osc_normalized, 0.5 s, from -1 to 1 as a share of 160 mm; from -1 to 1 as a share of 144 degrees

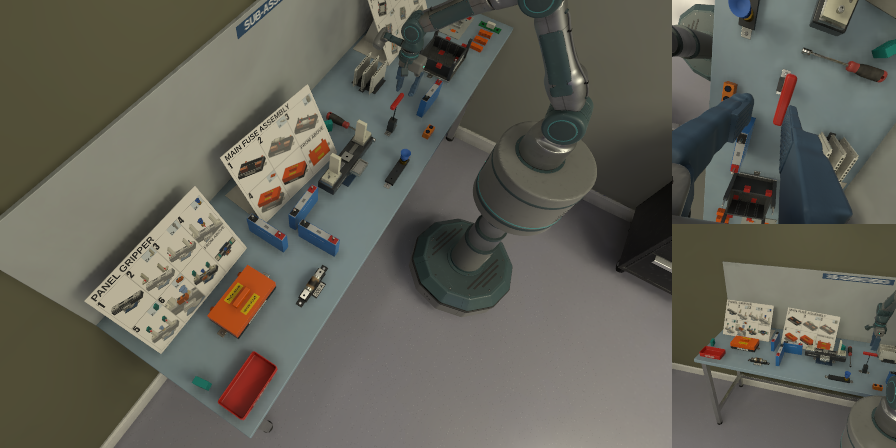R 540 179 230, 0 0 -100, 96 28 0, 36. Base. Camera -131 1174 1334, 32 -35 -88, -66 -75 6

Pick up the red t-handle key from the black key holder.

[0.079, 0.021, -0.338, 0.002, 0.008, 0.004, 0.20, 0.000, 0.000, 0.000]
